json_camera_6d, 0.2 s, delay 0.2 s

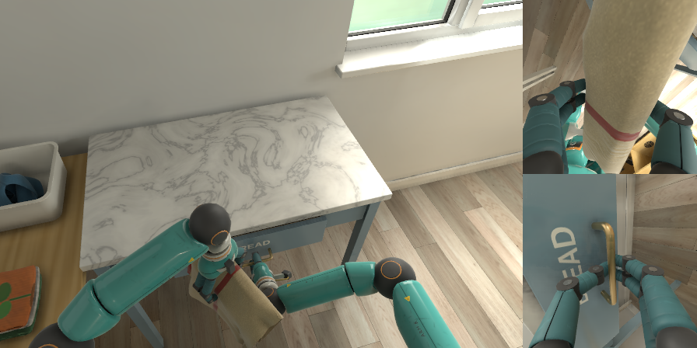R -20 275 1109, -21 -21 95, 15 96 25, 0, tips 0 -5 144, 12 6 145, -12 6 145. L -84 236 784, 2 64 77, 68 -57 46, 65, tips 0 43 146, 12 -37 146, -12 -40 147. Base. Camera 1748, 0 -67 -75
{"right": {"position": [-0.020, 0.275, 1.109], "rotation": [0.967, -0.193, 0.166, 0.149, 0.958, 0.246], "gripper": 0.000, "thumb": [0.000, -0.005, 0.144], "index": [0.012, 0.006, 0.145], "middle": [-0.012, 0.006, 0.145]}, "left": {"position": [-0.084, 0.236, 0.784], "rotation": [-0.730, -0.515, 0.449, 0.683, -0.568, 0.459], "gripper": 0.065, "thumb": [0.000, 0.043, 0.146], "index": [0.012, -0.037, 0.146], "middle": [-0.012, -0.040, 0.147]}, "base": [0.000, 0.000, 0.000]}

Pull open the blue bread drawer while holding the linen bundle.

{"right": {"position": [0.002, 0.337, 1.051], "rotation": [0.965, -0.201, 0.169, 0.163, 0.963, 0.217], "gripper": 0.000, "thumb": [0.000, 0.016, 0.131], "index": [0.012, -0.010, 0.137], "middle": [-0.012, -0.009, 0.137]}, "left": {"position": [-0.076, 0.204, 0.818], "rotation": [-0.925, -0.295, 0.238, 0.379, -0.743, 0.551], "gripper": 0.050, "thumb": [0.000, 0.032, 0.145], "index": [0.012, -0.028, 0.145], "middle": [-0.012, -0.029, 0.145]}, "base": [0.000, 0.000, 0.000]}
